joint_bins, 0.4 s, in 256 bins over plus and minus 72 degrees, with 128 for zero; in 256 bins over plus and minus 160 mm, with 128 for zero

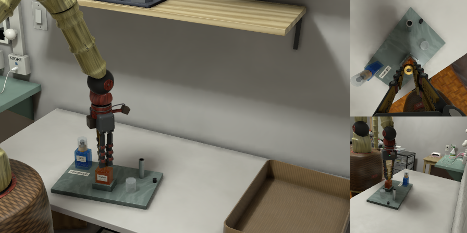R joints 8 4 39 112 1 25 -165, 442 -56 126, 0 0 -100, -41 -91 0, 26. Torso joints 253. Camera -577 -1074 990, 73 52 -44, 59 -80 3

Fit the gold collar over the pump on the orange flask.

128 129 129 128 128 127 137 31 128
